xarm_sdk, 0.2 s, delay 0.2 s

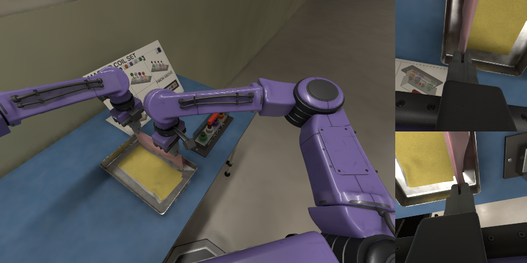R 438 -2 139, 3 -3 -100, 70 -71 4, 2. L 566 124 139, 3 -3 -100, -69 72 -4, 2. Base. Head -12 50. Camera 125 -16 604, 63 -13 -77, -21 -98 0
right.set_servo_cartesian([437.7, -1.7, 139.1, 177.7, 0.1, 44.3])
right.set_gripper_position(16)
left.set_servo_cartesian([565.7, 124.5, 138.7, -177.8, 0.0, -136.0])
left.set_gripper_position(17)
base.move(0.0, 0.0, 0.0)
head.move(-12.1, 50.0)

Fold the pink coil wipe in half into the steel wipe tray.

right.set_servo_cartesian([423.2, 12.7, 113.8, 172.3, 0.2, 44.3])
right.set_gripper_position(0)
left.set_servo_cartesian([551.7, 138.4, 112.5, -172.4, -0.1, -135.9])
left.set_gripper_position(0)
